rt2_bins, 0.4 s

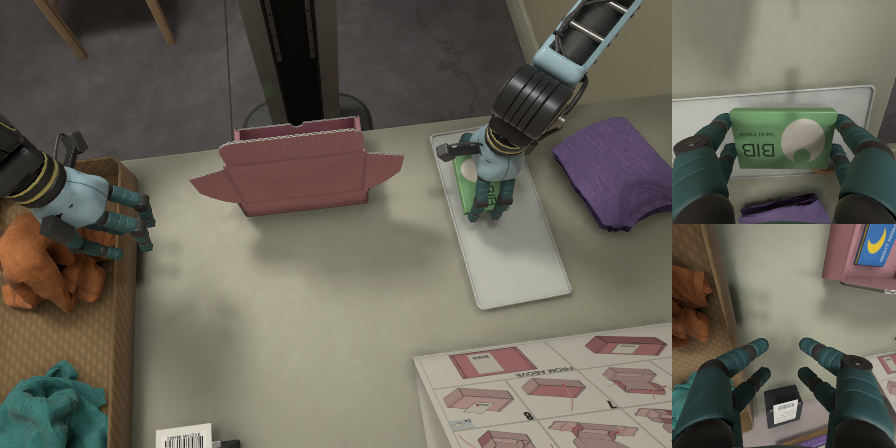R 482 -242 947, 17 26 -95, -4 97 25, 31, tips 18 -23 131, 19 24 131, -19 23 131, -19 -23 132. L 418 284 842, 0 0 -100, -100 3 0, 103, tips 19 58 131, 19 -61 131, -19 -60 132, -19 59 132. Base. Camera 694 28 1507, -33 2 -94, 12 99 -2

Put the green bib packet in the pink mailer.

0 128 128 128 128 128 128 185 128 128 128 128 128 128 128 128 128 128 128 128 116 115 136 128 128 70 54 128 128 128 128 128 128 128 128 128 128 128 128 128 128 128
